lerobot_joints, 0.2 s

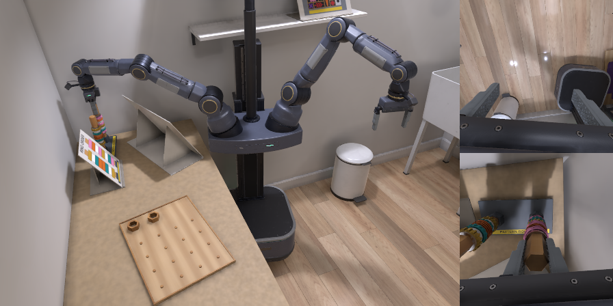R joints 98 39 -17 35 18 88 149, -66 -787 1001, 0 1 -100, -97 -23 0, 29. L joints 31 13 -2 83 -17 73 -29, 387 497 1045, 0 0 -100, 0 -100 0, 110. Torso joints 513. Base. Camera 1461 -198 1730, -82 4 -57, 8 100 -5
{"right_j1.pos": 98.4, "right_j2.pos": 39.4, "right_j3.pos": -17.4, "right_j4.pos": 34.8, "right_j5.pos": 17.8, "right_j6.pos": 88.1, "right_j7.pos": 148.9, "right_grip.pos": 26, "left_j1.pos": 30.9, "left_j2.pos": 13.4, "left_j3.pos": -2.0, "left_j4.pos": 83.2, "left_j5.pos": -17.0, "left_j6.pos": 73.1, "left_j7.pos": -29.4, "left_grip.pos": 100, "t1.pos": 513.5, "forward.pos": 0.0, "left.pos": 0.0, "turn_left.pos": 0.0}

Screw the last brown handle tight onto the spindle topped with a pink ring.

{"right_j1.pos": 98.4, "right_j2.pos": 39.4, "right_j3.pos": -17.5, "right_j4.pos": 34.6, "right_j5.pos": 17.9, "right_j6.pos": 88.3, "right_j7.pos": 149.4, "right_grip.pos": 40, "left_j1.pos": 31.0, "left_j2.pos": 13.4, "left_j3.pos": -2.0, "left_j4.pos": 83.2, "left_j5.pos": -17.0, "left_j6.pos": 73.1, "left_j7.pos": -29.4, "left_grip.pos": 100, "t1.pos": 513.5, "forward.pos": -0.2, "left.pos": 0.0, "turn_left.pos": 0.0}
